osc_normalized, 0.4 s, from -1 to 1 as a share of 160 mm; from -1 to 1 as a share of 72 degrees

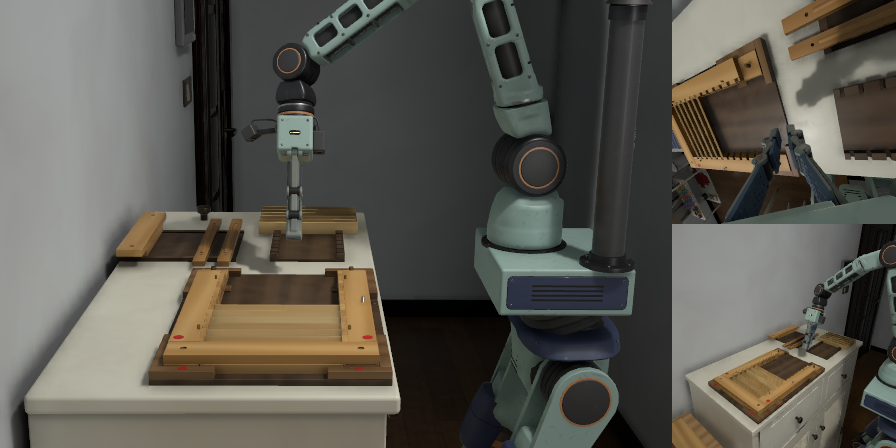R 437 80 75, 0 38 -93, 1 -93 -38, 13. Base. Camera 389 1626 480, -1 -97 -25, -100 1 1

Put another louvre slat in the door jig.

[-0.047, -0.606, 0.007, -0.121, 0.005, -0.002, 0.81, 0.000, 0.000, 0.000]
